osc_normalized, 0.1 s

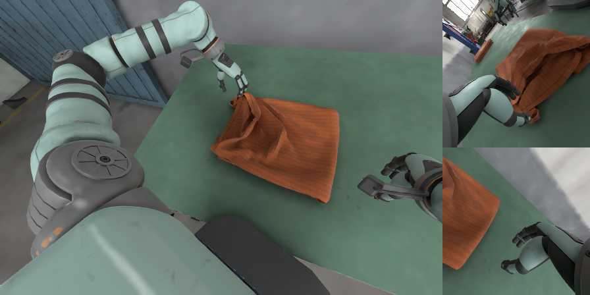R 399 -99 123, 0 0 -100, 100 -3 0, 40, tips 13 13 104, 18 66 105, 4 66 105. L 494 323 84, 0 4 -100, -22 97 4, 41, tips 13 -13 104, 18 -66 105, 4 -66 105. Base. Head 38 50. Camera 166 49 466, 32 39 -86, 60 -79 -14

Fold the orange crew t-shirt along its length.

[0.000, 0.000, 0.000, 0.000, 0.000, 0.000, 0.00, 0.000, 0.000, 0.000, 0.000, 0.000, 0.000, 0.000, 0.000, 0.000, -0.034, -0.061, 0.003, -0.005, -0.005, -0.001, -0.08, 0.000, 0.000, 0.000, 0.000, -0.006, 0.000, 0.000, 0.000, 0.000, 0.000, 0.000, 0.000, 0.000, 0.000]
